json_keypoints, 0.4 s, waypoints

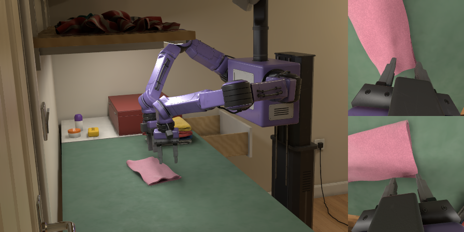R 499 -111 839, -1 14 -99, 12 -98 -14, 48. L 491 92 850, -5 -4 -100, -95 31 3, 48. Base. Camera 920 1683 1398, -27 -94 -22, -96 28 -4
{"right": {"points": [500.7, -128.0, 957.5, 494.7, -78.0, 843.4, 503.1, -144.8, 834.0]}, "left": {"points": [496.3, 97.1, 969.3, 458.5, 102.6, 850.7, 522.8, 81.8, 848.5]}, "base": [0.0, 0.0, 0.000]}

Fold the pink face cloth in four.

{"right": {"points": [485.8, -128.1, 957.2, 479.7, -78.1, 843.1, 488.2, -144.9, 833.7]}, "left": {"points": [496.9, 97.2, 969.0, 459.1, 102.7, 850.3, 523.4, 81.9, 848.1]}, "base": [13.5, 0.0, 0.000]}
